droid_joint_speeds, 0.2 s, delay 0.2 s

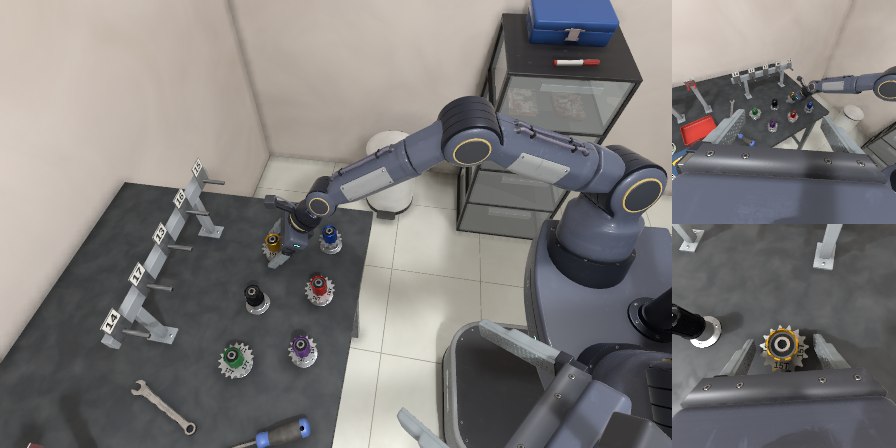R joints -15 71 -25 58 23 18 155, 763 -115 28, 61 14 -78, 22 -97 0, 83. L joints 4 -18 -11 105 38 57 105, 418 258 441, 70 -57 -43, -63 -77 0, 110. Torso joints 495. Camera 491 369 825, 13 -58 -81, -99 -14 -6

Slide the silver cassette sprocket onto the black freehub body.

[-0.01, 0.00, -0.01, 0.00, 0.00, 0.01, 0.01, 0.66, 0.00, 0.00, 0.00, 0.00, 0.00, 0.00, 0.00, 0.00, 0.000]
